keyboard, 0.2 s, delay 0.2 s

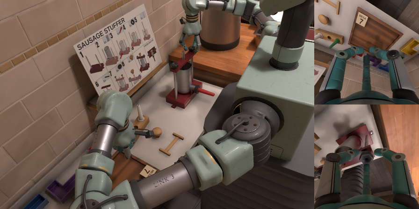R 118 661 1136, -1 100 0, 100 1 0, 44, tips 0 -30 147, 26 14 146, -26 15 146. L -172 664 506, -7 99 13, 34 15 -93, 17, tips 0 17 146, 14 -9 146, -14 -8 146. Base. Camera 921, -7 68 73, 100 10 0

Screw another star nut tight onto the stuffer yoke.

R> x20 thumb 0 12 0 index -9 -5 0 middle 10 -5 0 L> x1
